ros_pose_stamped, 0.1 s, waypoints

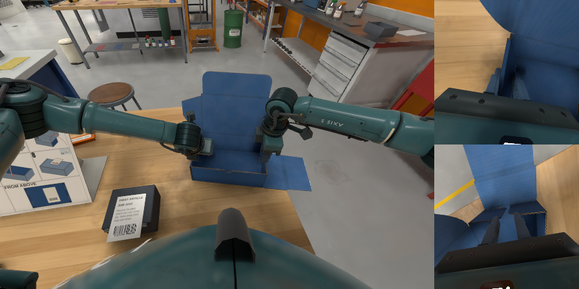R 491 -125 84, 9 -1 -100, -99 3 -9, 31. L 516 98 55, 53 -1 -85, -6 -100 -3, 25. Base. Head 4 47. Camera 109 5 529, 68 5 -73, 7 -100 0
right_pose: {position: {x: 0.4907, y: -0.1249, z: 0.0842}, orientation: {x: -0.694, y: 0.718, z: -0.038, w: 0.030}}
right_gripper: {position: 0.0313}
left_pose: {position: {x: 0.5157, y: 0.0977, z: 0.0553}, orientation: {x: -0.961, y: 0.034, z: -0.276, w: 0.007}}
left_gripper: {position: 0.0254}
base: {forward: 0.0000, left: 0.0000, turn_left: 0.000}
head: {pan: 0.070, tilt: 0.819}

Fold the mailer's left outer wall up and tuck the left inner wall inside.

right_pose: {position: {x: 0.4919, y: -0.1250, z: 0.0803}, orientation: {x: -0.693, y: 0.719, z: -0.040, w: 0.028}}
right_gripper: {position: 0.0319}
left_pose: {position: {x: 0.5168, y: 0.1003, z: 0.0498}, orientation: {x: -0.961, y: 0.037, z: -0.272, w: 0.027}}
left_gripper: {position: 0.0146}
base: {forward: 0.0003, left: 0.0003, turn_left: 0.000}
head: {pan: 0.060, tilt: 0.810}
